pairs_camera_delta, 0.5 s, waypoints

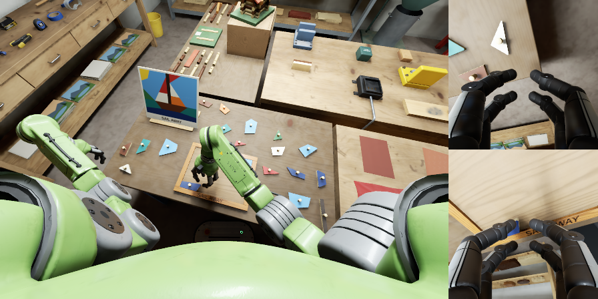R -89 130 733, -20 66 72, 79 54 -28, 17, tips 18 -17 146, 18 16 147, -18 17 146, -18 -17 147. L -558 58 731, 0 47 89, -54 74 -39, 18, tips 18 17 146, 18 -17 146, -18 -16 146, -18 16 146. Base. Head 0 62. Camera 784, 0 -47 -88

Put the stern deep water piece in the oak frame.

R: position x=+170 y=-65 z=+38 rotation rx=+3.9 ry=+15.4 rz=+17.6 grip=+1 thumb thumb_x=+0 thumb_y=+0 thumb_z=+0 index index_x=+0 index_y=+0 index_z=+0 middle middle_x=+0 middle_y=+0 middle_z=+0 ring ring_x=+0 ring_y=+0 ring_z=+0 | L: position x=+0 y=+0 z=+0 grip=+1 thumb thumb_x=+0 thumb_y=+0 thumb_z=+0 index index_x=+0 index_y=+0 index_z=+0 middle middle_x=+0 middle_y=+0 middle_z=+0 ring ring_x=+0 ring_y=+0 ring_z=+0 | base forward=+0 left=+0 turn_left=+0.0 | head pan=+0.1 tilt=-0.2
